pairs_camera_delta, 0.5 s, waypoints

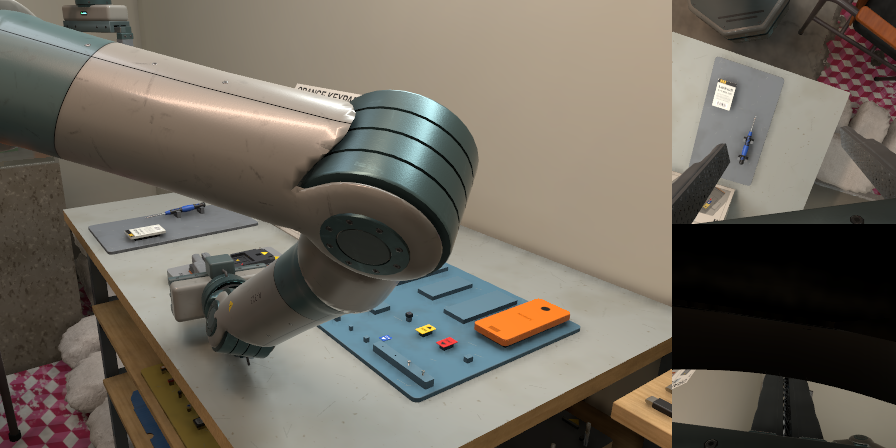R -204 59 897, -39 -21 90, -92 13 -37, 3. L -454 -253 1156, -1 94 33, -87 -17 47, 128. Base. Camera 402, 0 -94 -33

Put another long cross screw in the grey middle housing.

R: position x=+0 y=+4 z=+1 grip=-3 | L: rotation rx=+0.0 ry=+0.0 rz=-0.1 | base forward=+0 left=+0 turn_left=+0.0
